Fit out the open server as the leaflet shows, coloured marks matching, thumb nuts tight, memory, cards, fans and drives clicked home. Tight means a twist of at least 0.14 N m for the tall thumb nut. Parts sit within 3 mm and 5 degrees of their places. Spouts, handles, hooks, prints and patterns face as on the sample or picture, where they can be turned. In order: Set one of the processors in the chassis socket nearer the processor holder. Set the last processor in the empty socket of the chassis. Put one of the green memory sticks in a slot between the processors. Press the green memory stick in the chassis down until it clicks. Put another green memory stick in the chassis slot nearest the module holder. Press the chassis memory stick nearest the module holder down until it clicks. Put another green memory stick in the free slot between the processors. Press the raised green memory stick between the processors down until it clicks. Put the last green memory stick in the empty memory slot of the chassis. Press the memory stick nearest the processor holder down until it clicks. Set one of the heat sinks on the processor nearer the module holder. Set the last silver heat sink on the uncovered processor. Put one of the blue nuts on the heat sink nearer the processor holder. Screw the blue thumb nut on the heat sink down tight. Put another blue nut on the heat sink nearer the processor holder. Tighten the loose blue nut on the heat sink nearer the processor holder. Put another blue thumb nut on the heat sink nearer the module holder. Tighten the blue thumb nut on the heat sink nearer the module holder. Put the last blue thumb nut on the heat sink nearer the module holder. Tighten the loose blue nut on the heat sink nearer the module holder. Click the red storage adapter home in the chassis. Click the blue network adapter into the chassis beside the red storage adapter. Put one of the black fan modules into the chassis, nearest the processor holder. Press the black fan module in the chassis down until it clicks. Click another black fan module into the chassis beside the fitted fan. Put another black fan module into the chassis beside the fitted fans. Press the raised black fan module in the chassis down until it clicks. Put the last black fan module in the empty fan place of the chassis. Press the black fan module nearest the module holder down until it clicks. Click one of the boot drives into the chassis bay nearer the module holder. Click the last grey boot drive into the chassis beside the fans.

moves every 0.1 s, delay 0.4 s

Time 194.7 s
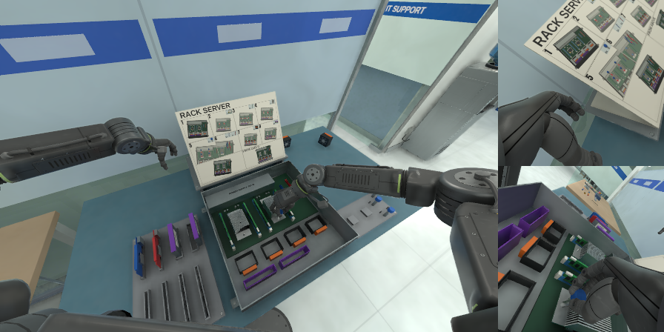C546 R530641326500600500402500480007t514530603i524544604m505554605r492530553l482534544e601562289 L428604358500600500493500400057t513496605i520425605m506426605r492466556l482467550e381545275

hold
Rt503531482m505482491
hold
Ri498488494
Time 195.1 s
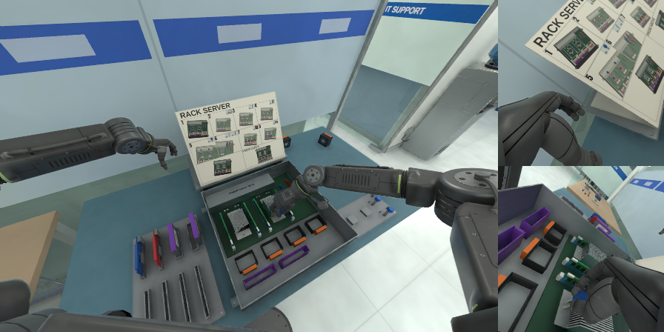C546 R530641326500600500402500480007t513530603i519546604m499553605r492528556l482534544e601562290 L428604359500600501493501400057t513496605i520425605m506426605r492466556l482467550e381545276

Rt501530483
hold
R499497502
R500494500
R501491499
R501486499
R501483499e502489500
R500484500i498491496
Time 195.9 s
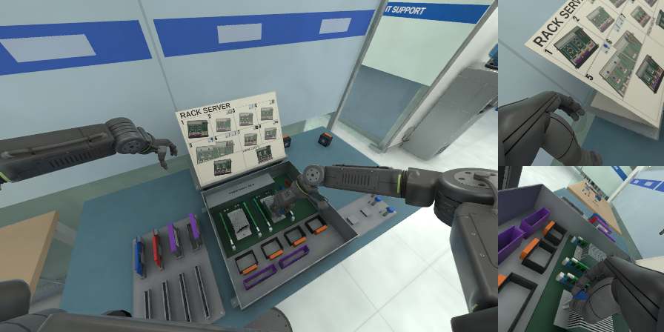C546 R530641326500600500402500480007t513530603i519546604m499553605r492528556l482534544e601562290 L428604359500600501493501400057t513496605i520425605m506426605r492466556l482467550e382545276

Ri499494497
R500496500500500500500i498493496m505483491
hold
Ri499494497
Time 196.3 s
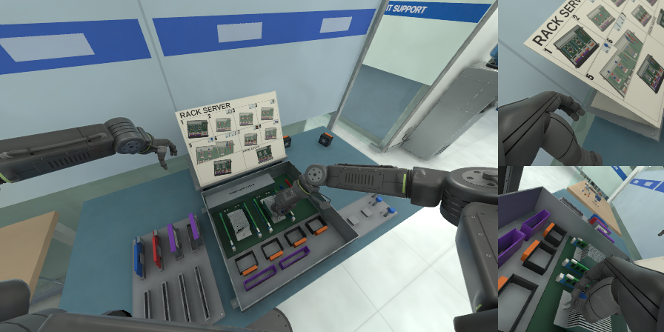C546 R531638324500600500402500480001t513535602i518541602m498555606r492528556l482534544e602561288 L428604358500600500493500400057t513496605i520425605m506426605r492466556l482467550e381545274

hold
R500499498
hold
Rt502496503i501509503m500501501r500504500l500499506
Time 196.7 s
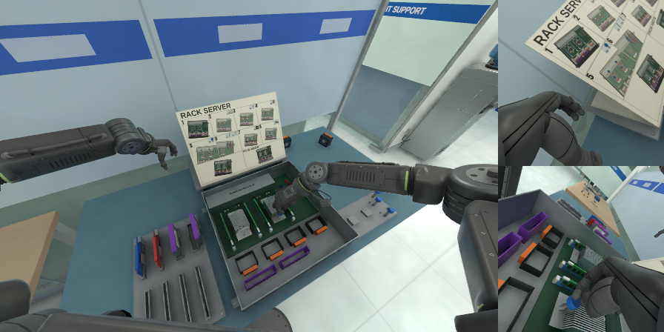C546 R531637325500600500402500480000t511551593i517540601m503540599r492528556l482534544e602559289 L428605358500600500493500400057t513496605i520425605m506426605r492466556l482467550e382545275

Rt502471512i503518505m502517507
Rt501470511i503518503m502519506
Rt500472510i501512502r500503500l500500502
Rt500487503i499504501m502506501
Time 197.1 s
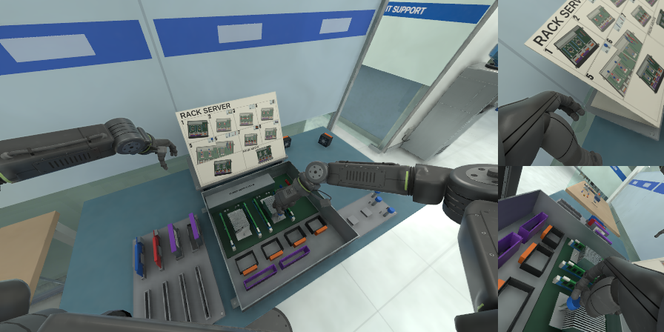C546 R531637325500600500402500480000t511552592i518540601m503539599r492528556l482534544e602559289 L428604358500600500493500400057t513496605i520425605m506426605r492466556l482467550e382545275

hold
Ri499500500
hold
hold
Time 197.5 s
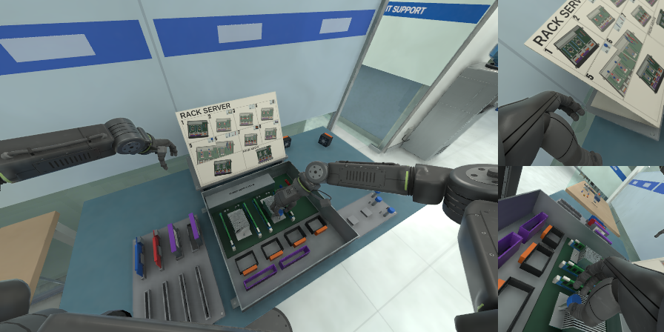C546 R531637325500600500402500480023t512523604i521558605m505558605r492533556l482533550e602559289 L428604358500600500493500400057t513496605i520425605m506426605r492466556l482467550e382545275

hold
R498507502
R496514504
R496514504
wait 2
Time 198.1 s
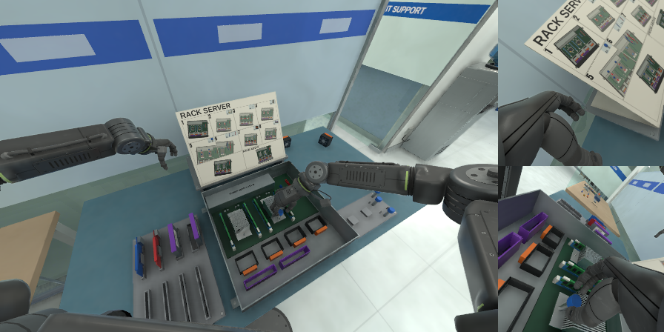C546 R531637325500600500402500480026t513520605i520559605m505558605r492534556l482533550e602559289 L428604358500600500493500400057t513496605i520425605m506426605r492466556l482467550e382545275

hold
hold
R502499498501500500500t500506500i500495500m500495500
R502499498
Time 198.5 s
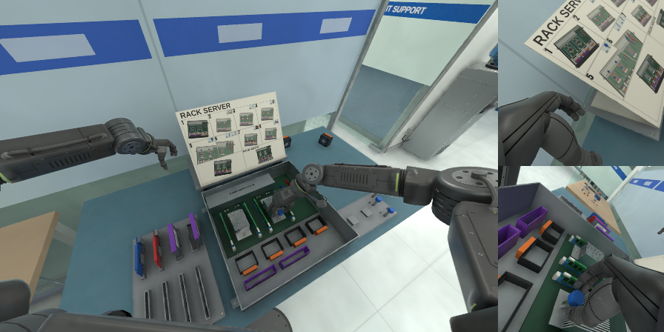C546 R530641326500600500402500480026t513520605i520559605m505558605r492534556l482533550e600562290 L428605358500600500493500400057t513496605i520425605m506426605r492466556l482467550e382545275

Rt500506500i500495500m500495500
R501499498i500495500m500495500
Rt500500499i500495500m500499500
Rt501509498i500496499m500496498
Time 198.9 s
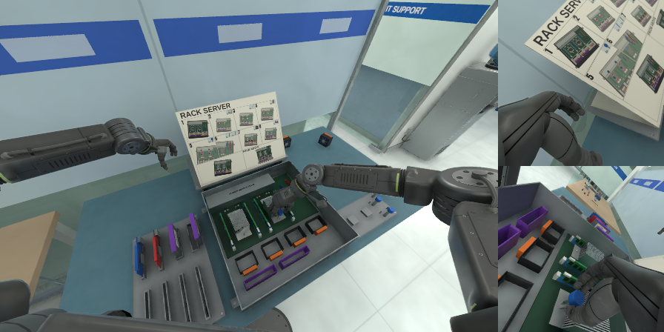C546 R530641326500600500402500480021t513523605i520556605m505556605r492534556l482533550e600562290 L428604358500600500493500400057t513496605i520425605m506426605r492466556l482467550e382545275

Rt503524491i498491496m499489495r500500498l500501498
Rt505535483i497485493m499484491l501500498
Rr500500497l501500498
Ri498484494m499484492l501500498
Rr500500498l500500498
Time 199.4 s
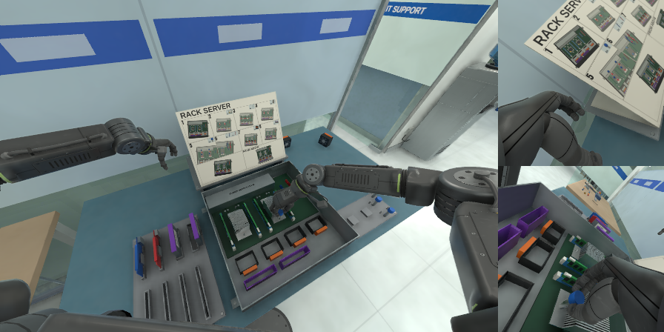C546 R530641326500600501402500480016t512524605i520552606m505553606r492534556l482533550e601562289 L428605358500600500493500400057t513496605i520425605m506426605r492466556l482467550e382545275

Rr500500498l500500498
Rt505535481i496483492m501482491r500500498l500500498
Rt506536480i496482492r500496502
hold
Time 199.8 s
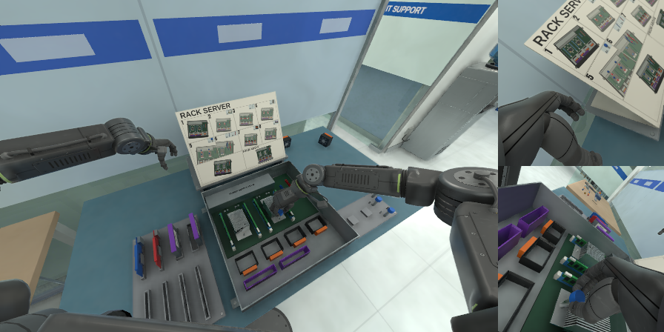C546 R530641326500600501402500480012t512527604i520551605m505552605r492534553l483533547e601562289 L428604358500600500493500400057t513496605i520425605m506426605r492466556l482467550e382545275

Rm504486492r500497503
Rr500497503
Rm505487493
Rt505536480i497481491m505488493
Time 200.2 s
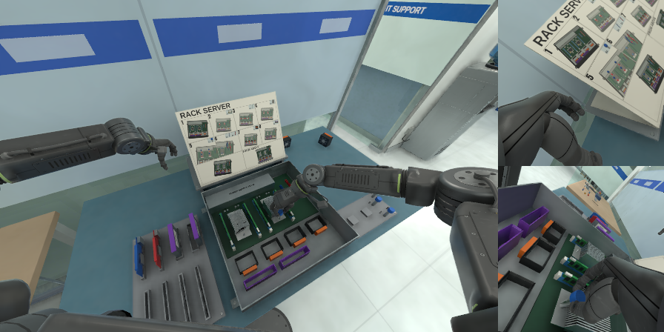C546 R530641326500600500402500480010t512528604i519552605m500549604r492532551l483533545e601562289 L428604358500600500493500400057t513496605i520425605m506426605r492466556l482467550e381545275

hold
Ri496485494m500490495
hold
Rt506536480m498488494
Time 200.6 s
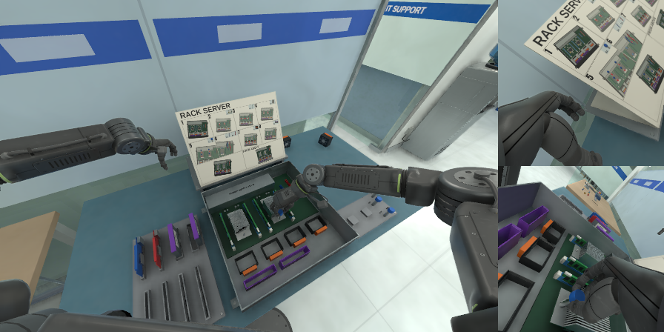C546 R530641326500600501402500480011t513528604i521552605m504551605r492528556l483533545e601562289 L428604358500600500493500400057t513496605i520425605m506426605r492466556l482467550e382545275

Ri495486494m498486493
hold
Rt507535481m499489495
hold
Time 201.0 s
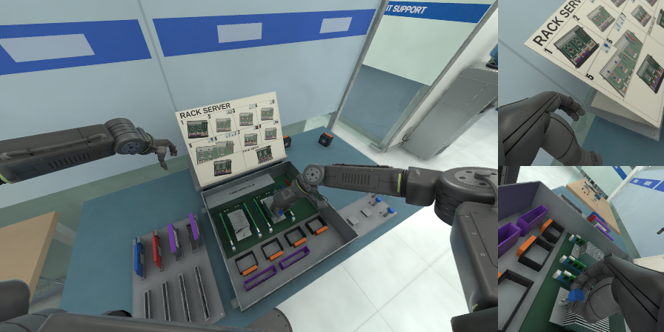C546 R530641326500600501402500480011t512529604i523551605m507553605r492527556l483533545e601562289 L428604358500600500493500400057t513496605i520425605m506426605r492466556l482467550e381545274

R499499497500502500500
R499499497500515500500
R499499497500530500500e508482496
R499499497500538500500
R499499498500539500500e500469503
R499499499500536500500e495473505
R498499498500532501500e501490499 Le501498502
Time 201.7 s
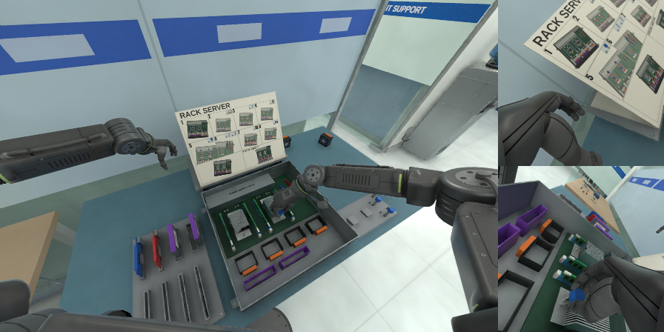C546 R530641326500600501401500484011t511529604i523551605m505553605r492527556l483533545e601561289 L428604358500600500493500400057t513496605i520425605m506426605r492466556l482467550e381545274

R497499498500529501500
R498499499500530501500
R499499500501536501500
R499499501501542500500
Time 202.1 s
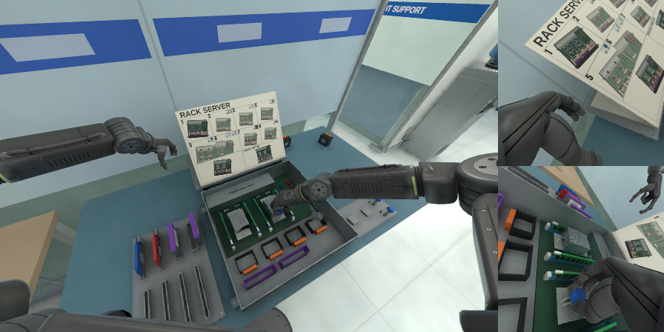C546 R531641326501600501404501528010t507531603i523551605m505555605r492527556l483533545e602552289 L428604358500600501493501400057t513496605i520425605m506426605r492466556l482467550e381545275

R500498502501546500500e503540487
R500498503501548500500
R501498503502549501500
R502498503502549501500e481526508
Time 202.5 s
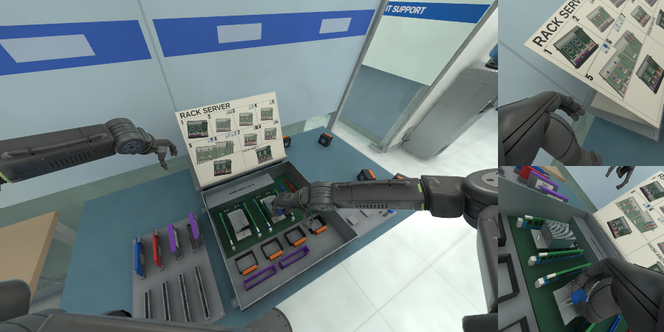C546 R530641325500600499420501560008t504532603i522548604m506556605r492527556l483533545e607560284 L428604358500600500493500400057t513496605i520425605m506426605r492466556l482467550e381545275

R502498503501549500500
R502497503501546500500t519529484i496492496e471498527
R504497503501533500500t520526486i497495497m499485494e474485527
R505497503501518499500t522525487i497496498
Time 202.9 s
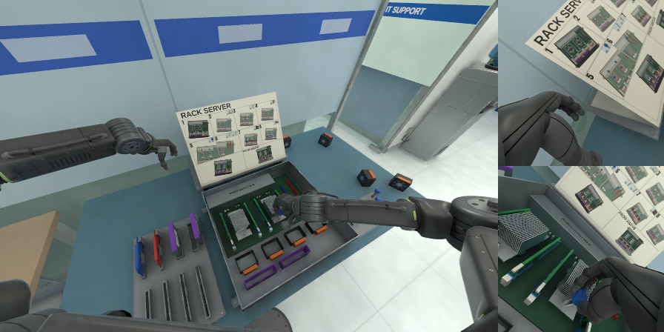C546 R530641326500600499462501592006t501533602i522546603m506557606r492527556l483533545e607573281 L428604359500600501493501400057t513496605i520425605m506426605r492466556l482467550e382545276

R505496502t522523488i498498498m499487495
Rt523522489i498499499m499488496
hold
Rt517517493i499499499m499490497
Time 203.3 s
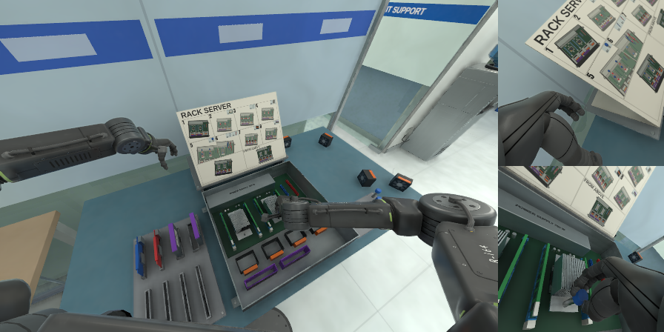C546 R529641326499600500512500599001t497537600i521543602m507558606r492527556l483533545e599576287 L428605359500600500493500400057t513496605i520425605m506426605r492466556l482467550e382545275

Rt506506499i499499500m499496499
Rt500499500i500500499m499500500
Rt500499500i500501500m500501500
Rt501498500i500503500m500502500
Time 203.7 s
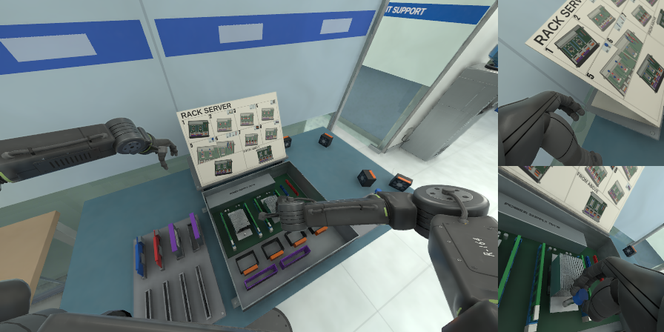C546 R529641326499600500517500599001t498538600i521544603m508558606r492527556l483533545e598574289 L428605358500600500493501400057t513496605i520425605m506426605r492466556l482467550e383545275

Rt501498500i500503500m500503500
Rt503492501i501507500m500505499r500501500l500500501
Rt511484503i499514502m499506499r500503500l500500503
Rt514484504i498515502m498503499r500505500l500500504
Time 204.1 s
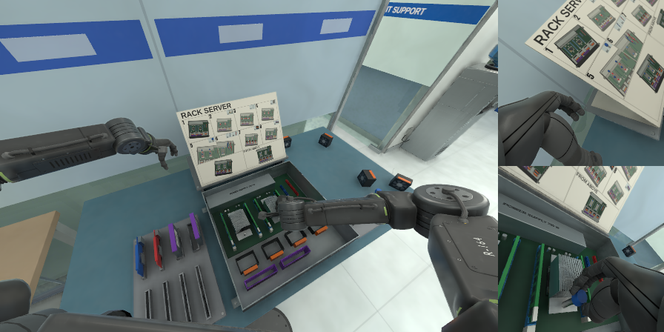C546 R530641326500600500517500599005t496535600i522545603m507559606r492527556l483533545e598574289 L428605358500600500493500400057t513496605i520425605m506426605r492466556l482467550e383545275

Rt511491503i496512502m498499500
Ri498503501m499496500r499503500l500500502
Ri499498500m500496500
Rt502500500l500500501
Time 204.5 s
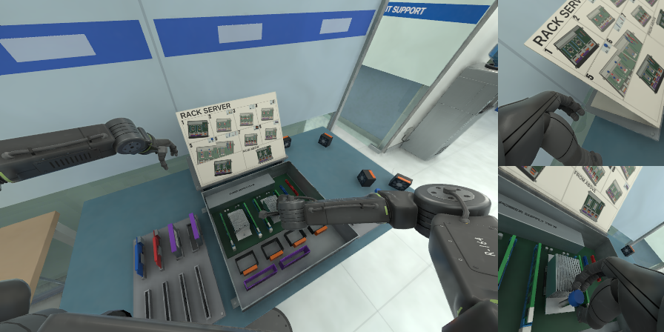C546 R530641326500600501518499598025t503524602i523556604m507565605r492529556l483533547e597573289 L428605358500600500493500400057t513496605i520425605m506426605r492466556l482467550e382545275

hold
hold
R503487499e503488502
R507475500e507474503
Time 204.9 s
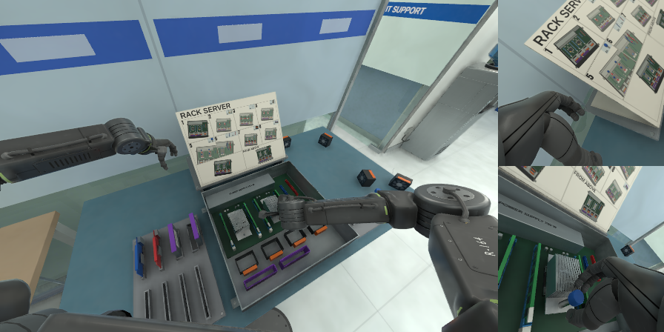C546 R530641326500600501518499598031t511518604i520562605m506561605r492533556l482533549e597573289 L428605358500600500493500400057t513496605i520425605m506426605r492466556l482467550e382545275

R524469503500497500500e521458495
R542473506500495500500e533459481
R558481508500493500500e544467465
R565488509500492500500e548479453
R567493509500492500500
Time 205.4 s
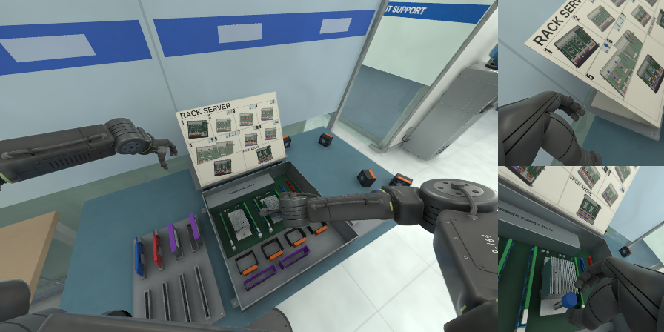C546 R531636326500600501518499598031t513518604i520561605m506561605r491533556l482533550e598570290 L428605358500600500493500400057t513496605i520425605m506426605r492466556l482467550e382545275

R568496510500492500500
R567498510500492500500
R567499510500492500500
R567499510500492500500
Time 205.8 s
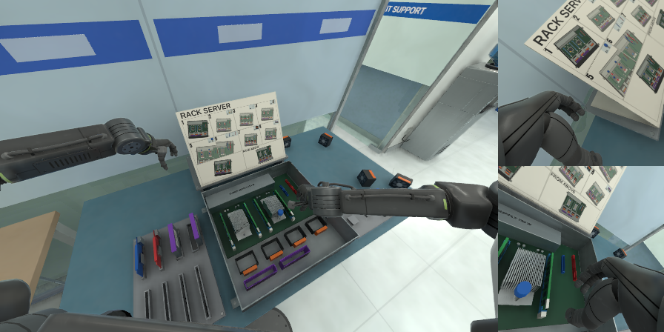C546 R550630330500600501509499600031t513518604i520561605m506561605r491533556l482533550e611558280 L428605358500600500493500400057t513496605i520425605m506426605r492466556l482467550e382545275

R567499510500492500500
R567499510500491500500e510492476
R567499510500491499500
R567499510501492499500
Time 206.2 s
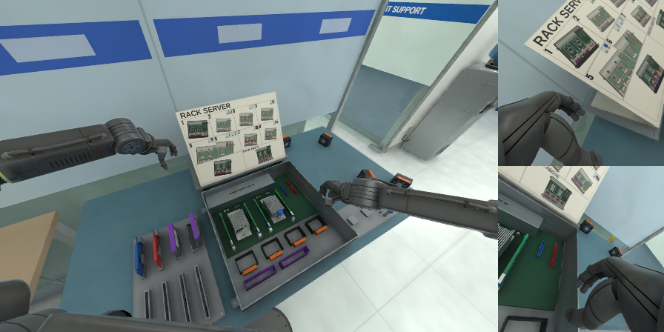C546 R573629334500600500499500600031t513518604i520561605m506561605r491533556l482533550e623555263 L428605358500600500493500400057t513496605i520425605m506426605r492466556l482467550e382545275

R566500510501492499500
R566502510501492500500
R565504510500491500500
R563507510500492500500
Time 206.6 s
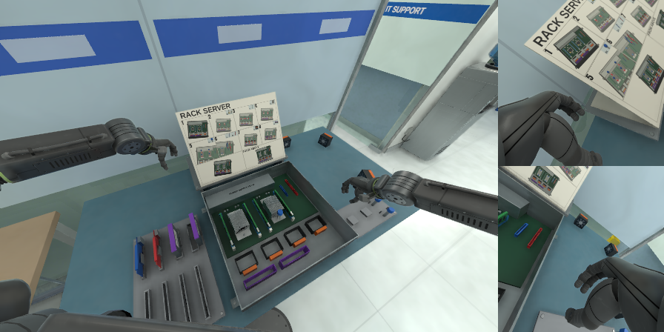C546 R596629337499600500489500599031t513518604i520561605m506561605r491533556l482533550e627553253 L428605358500600500493500400057t513496605i520425605m506426605r492466556l482467550e381545275

R558511509501492499500
R545516507501494499500
R531518504501496499500
R516514502
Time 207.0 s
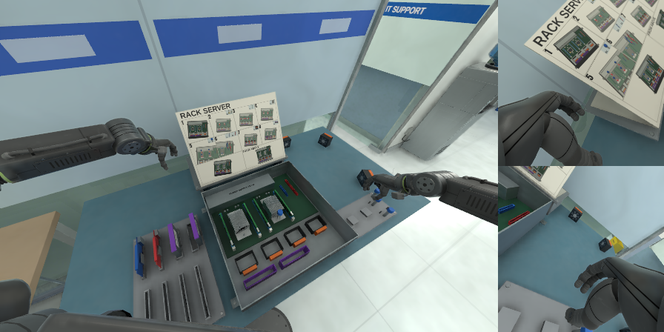C546 R619630341499600500480500598031t513518604i520561605m506561605r491533556l482533550e627553252 L428605358500600500493501400057t513496605i520425605m506426605r492466556l482467550e381545275

R506507500
hold
hold
hold
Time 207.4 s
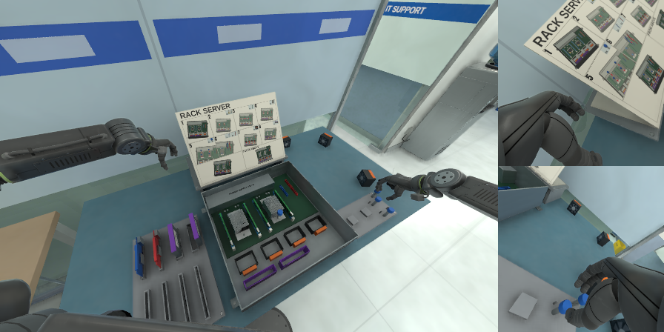C546 R634636344499600500473500596031t513518604i520561605m506561605r491533556l482533550e625559257 L428605358500600500493500400057t513496605i520425605m506426605r492466556l482467550e381545275

hold
hold
hold
R498499499
hold
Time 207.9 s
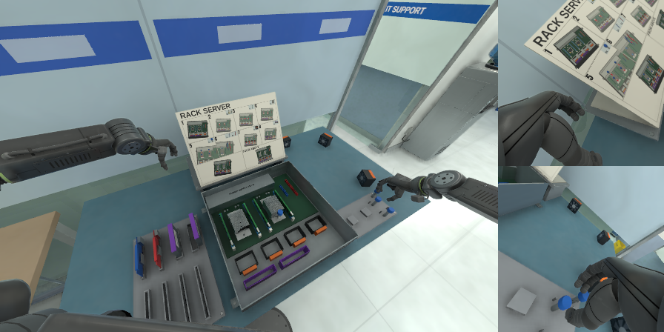C546 R635637344500600500473500596031t513518604i520561605m506561605r491533556l482533550e624561258 L428605358500600500493500400057t513496605i520425605m506426605r492466556l482467550e381545275

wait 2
R500509500500499500500
R500518501
R500524501
R500522500
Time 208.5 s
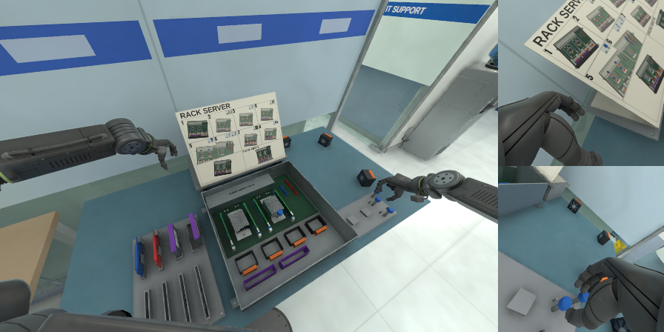C546 R634637344500600500473500596031t513518604i520561605m506561605r491533556l482533550e624561258 L428605358500600500493500400057t513496605i520425605m506426605r492466556l482467550e381545275

R499514500500500500500
hold
R499501499
hold
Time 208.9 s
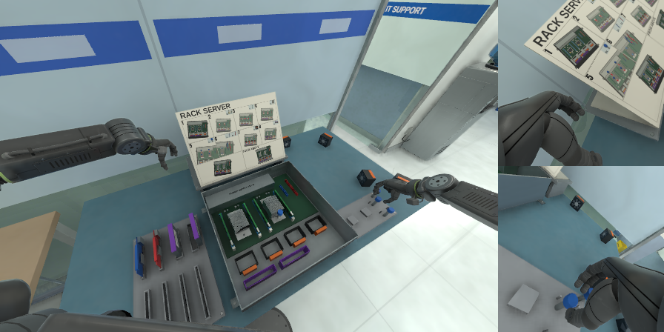C546 R634643345500600500472500596031t513518604i520561605m506561605r491533556l482533550e623564260 L428605358500600500493500400057t513496605i520425605m506426605r492466556l482467550e381545275

hold
Rt500504500i500496500m500495500
R500500499
Rt500504500i500496500m500495500
Rt500504500i500496500m500495500
R500499498i500496500m500495500
